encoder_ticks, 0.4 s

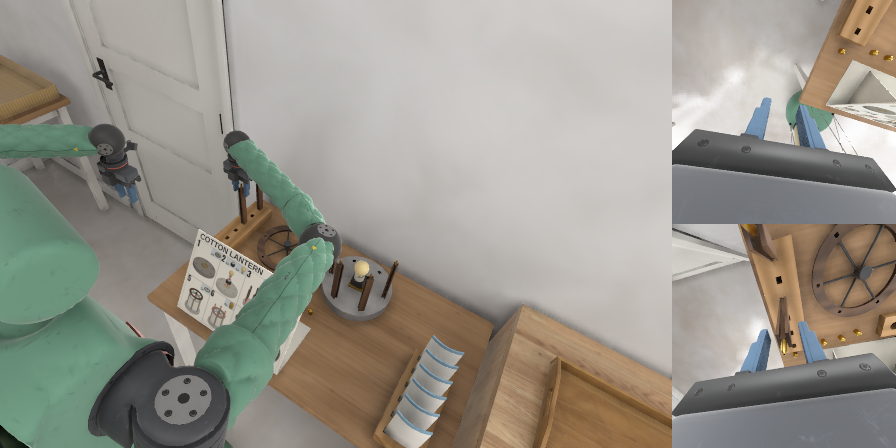R joints 75 -2 -83 68 73 -91 70, 818 275 974, 0 0 -100, -3 -100 0, 40. L joints 97 89 -100 135 -92 88 50, 504 456 1081, 0 0 -100, 7 -100 0, 36. Torso joints 768. Base. Camera 2 -463 1981, 63 26 -73, 49 -86 11
2907,2021,1108,2816,2879,1009,2847,40,3149,3056,912,3580,996,3045,2617,36,768,0,0,2048

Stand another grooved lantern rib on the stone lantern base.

2895,2021,1104,2812,2868,1019,2844,40,3149,3056,912,3581,996,3045,2617,36,768,0,0,2048
